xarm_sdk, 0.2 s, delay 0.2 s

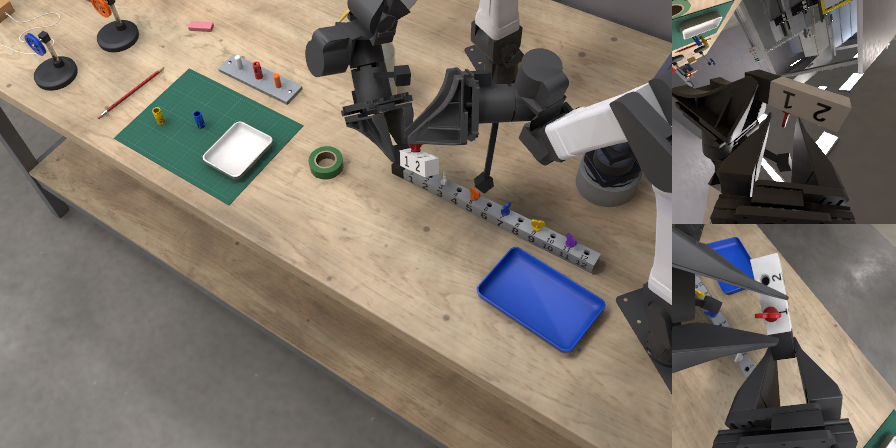R 339 -82 144, 7 73 -68, 95 16 27, 24. L 321 -67 191, 97 -23 9, 14 81 56, 32. Camera 573 644 1070, -9 -56 -82, -95 29 -10
right.set_servo_cartesian([339.0, -81.9, 144.2, 158.6, -43.2, 114.5])
right.set_gripper_position(277)
left.set_servo_cartesian([320.5, -67.0, 191.2, 80.6, 55.2, 68.8])
left.set_gripper_position(368)

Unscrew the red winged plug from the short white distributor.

right.set_servo_cartesian([354.6, -78.6, 154.3, 148.3, -33.7, 138.1])
right.set_gripper_position(164)
left.set_servo_cartesian([325.0, -72.5, 206.8, 106.1, 56.0, 65.5])
